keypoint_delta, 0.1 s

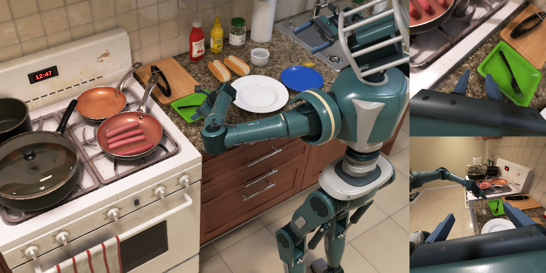R 409 1008 1583, -87 31 -39, -45 -16 88, 110. L -12 1277 1453, -54 79 30, 44 -4 90, 36. Camera 2272, 1 69 72, 100 -2 0

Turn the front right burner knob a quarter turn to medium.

R500500500500500500500500500 L493505444519490529505496538
